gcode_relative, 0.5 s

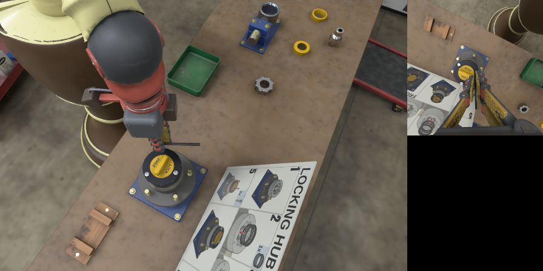R 474 -316 205, 0 -1 -100, -33 94 -1, 4. Camera 629 -487 726, -13 38 -91, 94 35 1

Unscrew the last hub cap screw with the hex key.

G91 G1 X-4.9 Y-27.9 Z-0.1 A0.2 B-0.5 C-60.1 S0.0
